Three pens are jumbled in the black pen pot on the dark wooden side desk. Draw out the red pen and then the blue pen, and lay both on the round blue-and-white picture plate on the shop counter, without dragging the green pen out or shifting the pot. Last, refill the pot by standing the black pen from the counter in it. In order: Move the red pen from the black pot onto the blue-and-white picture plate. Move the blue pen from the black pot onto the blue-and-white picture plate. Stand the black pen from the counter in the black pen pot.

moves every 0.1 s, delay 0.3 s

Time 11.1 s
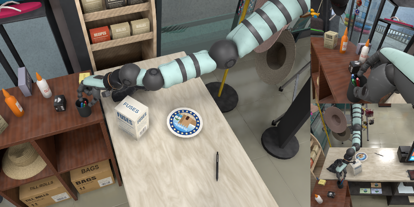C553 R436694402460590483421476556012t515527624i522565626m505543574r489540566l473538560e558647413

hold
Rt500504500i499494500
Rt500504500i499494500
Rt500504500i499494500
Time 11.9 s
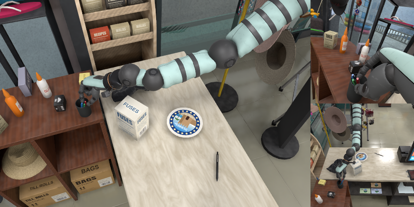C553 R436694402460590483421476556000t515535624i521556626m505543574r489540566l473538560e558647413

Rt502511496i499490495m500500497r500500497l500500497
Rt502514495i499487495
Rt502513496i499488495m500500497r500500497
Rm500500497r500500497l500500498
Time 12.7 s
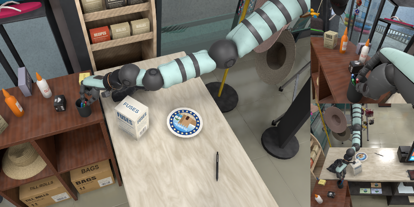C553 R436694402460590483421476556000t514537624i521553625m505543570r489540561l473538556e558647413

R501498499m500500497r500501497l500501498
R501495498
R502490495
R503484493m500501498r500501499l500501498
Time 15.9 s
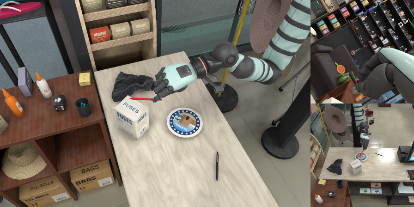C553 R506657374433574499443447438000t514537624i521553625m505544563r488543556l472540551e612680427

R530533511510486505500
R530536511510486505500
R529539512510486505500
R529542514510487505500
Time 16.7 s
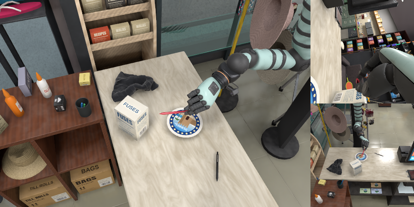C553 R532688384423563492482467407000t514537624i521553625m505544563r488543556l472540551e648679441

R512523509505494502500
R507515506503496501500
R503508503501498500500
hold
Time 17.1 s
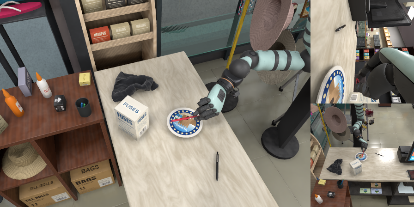C553 R541702389421560489496476403000t514537624i521553625m505544563r488543556l472540551e655677436

hold
hold
R500502500501500499500
R500505500501500497500
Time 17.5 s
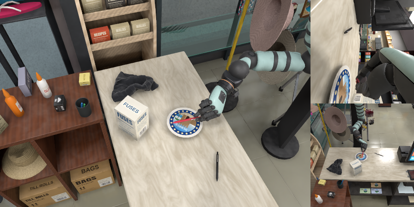C553 R541704390421560488498477403000t514537624i521553625m505544563r488543556l472540551e655677435

R499509501501500496500
R499511501501500496500
R499511501501500497500
R500510500500500498500
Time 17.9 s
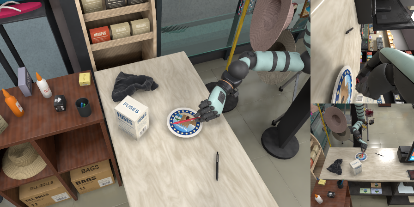C553 R541707390423563488497478402000t514537624i521553625m505544563r488543556l472540551e654677435

R500507500
R500504500
hold
R500501500
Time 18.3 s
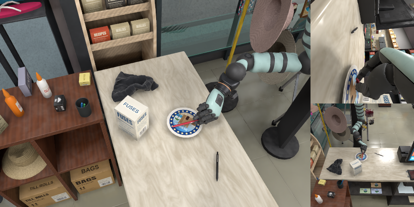C553 R541711390425565489496479402000t514537624i521553625m505544563r488543556l472540551e653677435

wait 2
Rt503509497i499491497
Rt501503499i500497499
Rt500499500i500500499
Ri500500499
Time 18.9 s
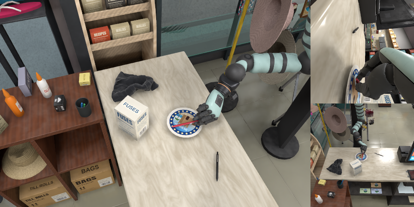C553 R541712390425565489496479402000t514537624i521553625m505544563r488543556l472540551e653677435

Rt500499500i500501500
Rt500499500
Rt500497500i500503500
Rt501494500i501508500m500499503r500499503l500499502
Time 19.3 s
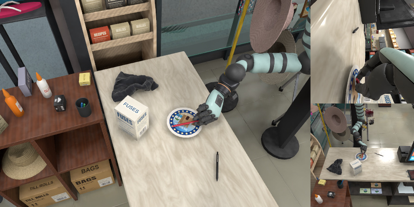C553 R541712390425565489496479402000t514535624i521554625m505544563r488543556l472540551e653677435

Rt501492500i501510500m500500506r500498506l500499504
Rt501495500m500500506r500497507l500499504
Rt500498500m500500506r500499506l500499505
Rm500500505r500500504l500499504
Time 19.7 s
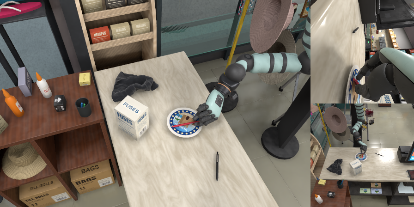C553 R541712390425565489496479402006t515531624i522560625m505544565r488542557l472540552e653677435

Rm500500504r500500503l500499504
hold
R500499500r500500501
R500497500m500500501
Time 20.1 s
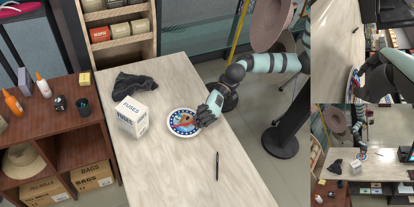C553 R541712390425565489496479402012t515527624i522565626m505544572r489540565l473538558e653677435

R500495500
R497489500501500500500
R492481500
R484474501501500501500
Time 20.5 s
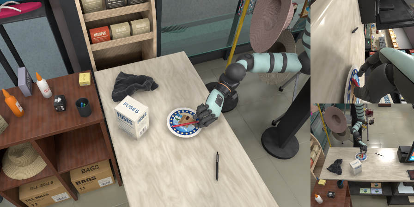C553 R541710390425565489496479402012t515527624i522565626m505544574r489540566l473538559e653677435

R477468501502500502500
R469466501502501503500
R462466501502501503500
R458467501503500503500
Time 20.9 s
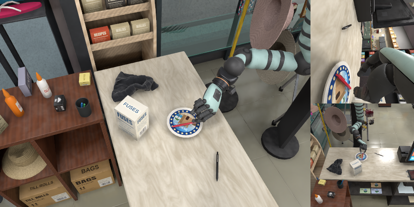C553 R535699391424565490496481402012t515527624i522565626m505544574r489540566l473538559e645679436

R456469501504500503500
R456473501504501503500
R454476501503501504500
R452479501503501504500
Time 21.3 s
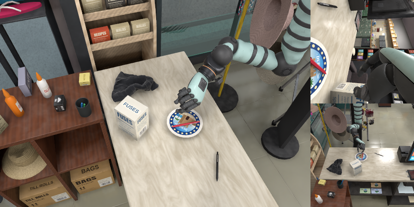C553 R517685391421561494496486401012t515527624i522565626m505544574r489540566l473538559e622681437

R451482501504500504500
R450487501504500504500
R449491502504501504500
R449496502504501504500
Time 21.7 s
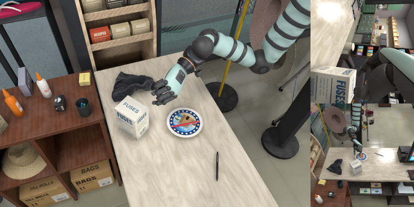C553 R495675392418557498496491400012t515527624i522565626m505544574r489540566l473538559e600678438

R448500502504501504500
R449506501504501504500
R450511501504501505500
R451516502504501505500
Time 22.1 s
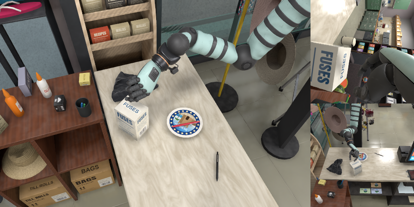C553 R472673393415552502495497400012t515527624i522565626m505544574r489540566l473538559e583671437

R453519502504501504500
R458520502504501504500
R466519501503500503500
R477516501502500502500
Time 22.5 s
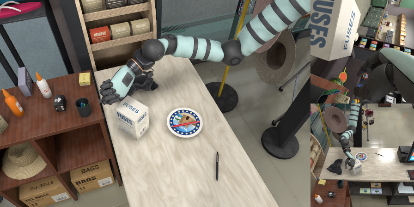C553 R449678394412547507494503400012t515527624i522565626m505544574r489540566l473538559e570663435

R486511502
R495507501
hold
hold
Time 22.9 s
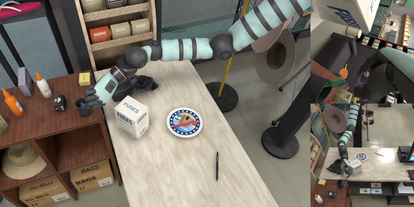C553 R438685395410544508494506400012t515527624i522565626m505544574r489540566l473538559e562656434

R500500500
R499501500
R498503501501500500500
R496506502502499500500
R494510503502499500500
R492513505502499500500
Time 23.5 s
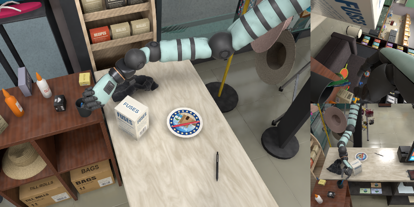C553 R437685395410543508494506400012t515527624i522565626m505544574r489540566l473538559e561655434

R493514505501499500500
R495513505
R497510504
R499507502
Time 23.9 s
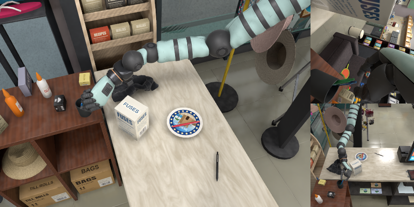C553 R435690397410543508495509401012t515527624i522565626m505544574r489540566l473538559e557651434

R499502501
hold
R500500500
Rt500501500i500498500
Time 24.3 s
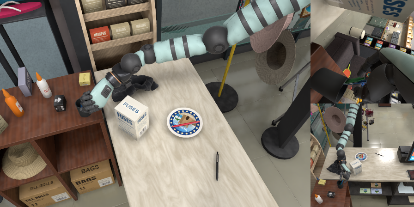C553 R433694398410543508495509400012t515527624i522565626m505544574r489540566l473538559e556650435

Rt500504500i499495500
hold
Rt500504500i499495500
Rt500503500i499495500
Rt500503500i499495500
Rt500503501i499494500
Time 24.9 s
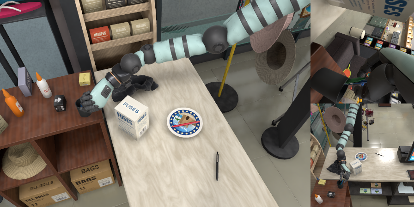C553 R433694398410543508495509401007t515531624i522561626m505544574r489540566l473538559e556650435

Rt500503501i499494500
Rt500504500i499494499
Rt500502499i500497499
Rt501508497i500493497m500500499r500500499l500500499
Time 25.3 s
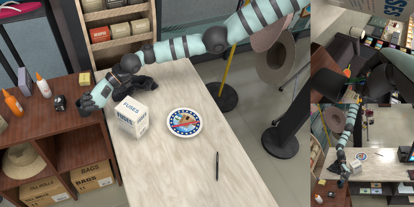C553 R433694398410543508495509401001t515534625i521555626m505544574r489540566l473538559e556650435

Rt502512496i499489495m500500497r500500497l500500497
Rt502515495i499486494
Rm500500497r500500497
Rm500500497r500500497l500500498
